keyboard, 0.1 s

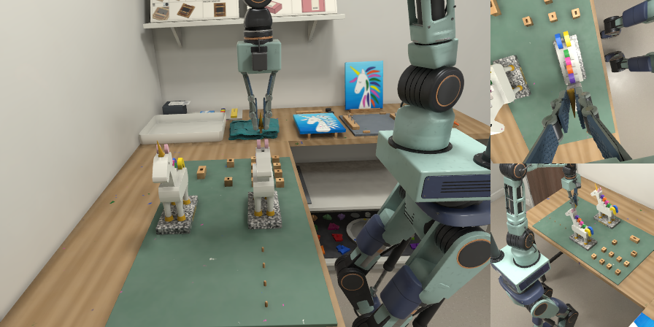R 26 249 785, 0 100 2, 100 0 0, 12. Base. Camera 547, -2 42 91, 100 4 0

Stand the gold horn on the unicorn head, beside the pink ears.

> f2 s9 x4
